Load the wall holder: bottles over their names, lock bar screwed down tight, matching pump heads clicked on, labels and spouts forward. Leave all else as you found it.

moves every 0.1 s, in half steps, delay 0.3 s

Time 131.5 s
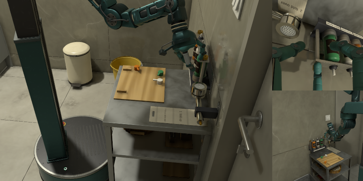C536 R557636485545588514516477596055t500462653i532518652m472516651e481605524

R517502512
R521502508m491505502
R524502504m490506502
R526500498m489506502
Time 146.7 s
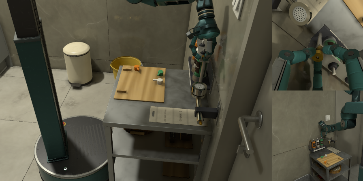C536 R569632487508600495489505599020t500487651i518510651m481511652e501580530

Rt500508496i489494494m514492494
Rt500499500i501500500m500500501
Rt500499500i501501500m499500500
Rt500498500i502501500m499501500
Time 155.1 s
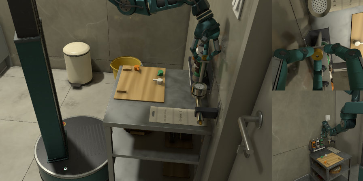C536 R570632488509600502434505575025t500483649i520512652m481511652e494590526

Rt500518491i468482479m530483480
Rt500528482i458476464m539477466
hold
R502500504502510500500m538478467
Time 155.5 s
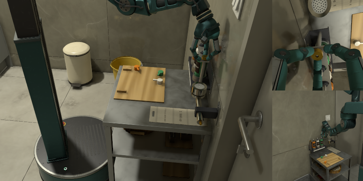C536 R570632488509600502434505575024t500483649i520511652m483510652e494591526

R502500504502530498500
R502500504500552498500
R502500504500570498500i460477465m537479468
R504500500500572498500
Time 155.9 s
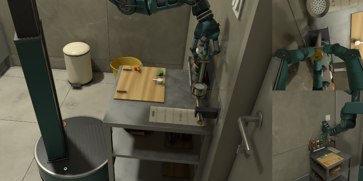C536 R569632488508600501438504578022t500484649i519511652m483510651e494590526

R504500498500564498500t500530481i463478467m534480470
R504500498500546496500
R510498495499524494500t500530480i466479469m536478469
R512498495i467479470m537477467
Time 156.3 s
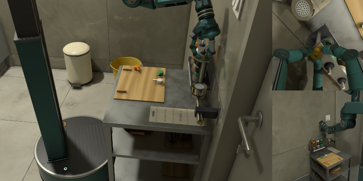C536 R569632489507600497478504597021t500481650i517510652m485509651e499584529

Ri467480470m537477467
Ri467479470m537477467
Rt500516492i481488488m521486487
Rt500500501i499500500m501500500
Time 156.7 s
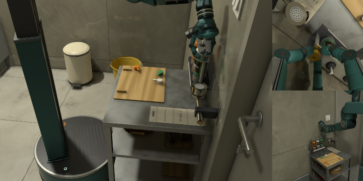C536 R568633489507600496491504599020t500482650i514508651m483510651e501579530

R512498495498496496500t500499500i501500500m500500501
R512500495500476496500m501500500
R508502495500452498500t500501499i498499499
R504502496500432500500t500502499
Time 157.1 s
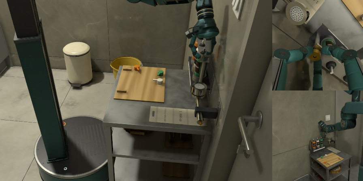C536 R569632489508600496491504599023t500481651i516509652m482511652e501579530

R500502498500430500500i495497498
R500502496500440498500t500502499i495497498
R502500498500458498500t500502499i494497497
Ri493496497
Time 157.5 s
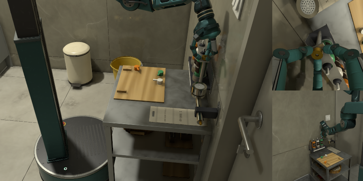C536 R570632488509600500454504589025t500480650i519511652m482510652e497587529

hold
Rt500503499i492495496
Ri491495496m501499499
Rt500507498i483490491m515491493
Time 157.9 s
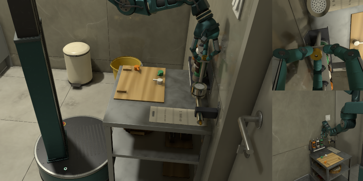C536 R569632488509600502434504575025t500480650i519511652m482510652e494591526

Rt500520490i469482478m530483479
Rt500529481i459476463m539477465
Rm538478466
R506500501500510498500m538478467
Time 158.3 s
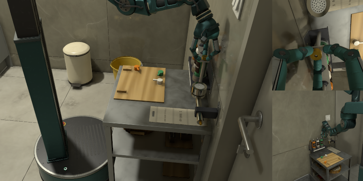C536 R569632488509600502434504575023t500481650i519511652m483510651e494591526

R506500501500528498500t500528482
R506500501500550498500
R506500501500568496500i460477464
R506500499500572496500
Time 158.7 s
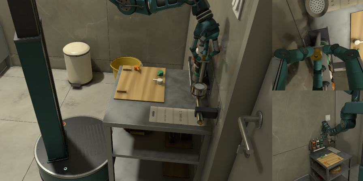C536 R569633488508600501438504579021t500482649i518510652m484509651e494590527

R504500498500564496500i461478465m535480469
R504500496498546496500
R508498495500526496500t500531480i462477466
R513498493500512496500i465479468m538478468
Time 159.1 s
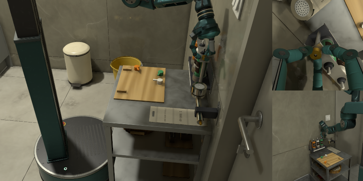C536 R569632489508600498478504597021t500480650i517510652m486508650e499584529

R513498493
hold
hold
Rt500516492i480488487m522487487
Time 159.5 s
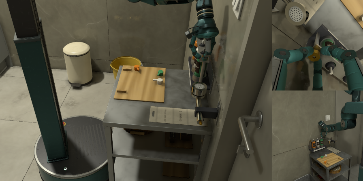C536 R568633489507600497491504600019t500482650i514508651m483510651e501579530

Rt500499500i499500500m501500500
R513498493500496496500i501500500m500500501
R511500493500480496500m501500500
R509500493500464498500
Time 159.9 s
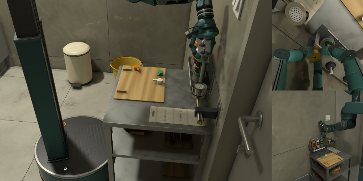C536 R568633489507600496491504600020t500481650i514508652m483510651e501579530

R504500496500448498500
R502502496498444498500i495497498
R500502498498450498500i494497498
R502502498500468498500
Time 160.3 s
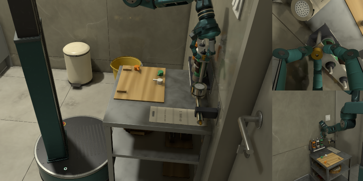C536 R570632488508600499471504596025t500480650i519511653m482510652e499583529

R504502498500486498500i494496497
Ri493496497m501499499
R504502498500500500500i492495497
Rt500501500i491495496
